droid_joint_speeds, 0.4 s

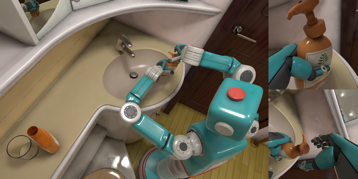R joints 144 0 -98 66 -94 96 -108, 407 21 1059, 15 -16 -98, 96 -22 19, 49, tips 10 1 83, 14 60 83, 3 61 83, -8 61 80, -18 62 71. L joints 107 47 -92 100 97 -28 47, 431 16 941, -4 -72 -70, -93 28 -24, 36, tips 20 -8 81, 13 -54 83, 2 -53 83, -9 -52 80, -18 -50 73. Torso joints 226. Camera 6 412 1630, 44 -24 -87, -31 -94 10

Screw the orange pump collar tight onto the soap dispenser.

[0.00, 0.00, 0.00, 0.00, 0.00, 0.00, 0.00, 0.22, 0.000, 0.000, 0.000, 0.000, 0.000, 0.000, 0.000, 0.000, 0.000, 0.000, 0.000, 0.000, 0.000, 0.000, 0.000, 0.00, 0.00, 0.00, 0.01, -0.01, 0.00, 0.01, 0.67, 0.000, 0.000, 0.000, 0.000, 0.000, 0.000, 0.000, 0.000, 0.000, 0.000, 0.000, 0.000, 0.000, 0.000, 0.000, 0.000]
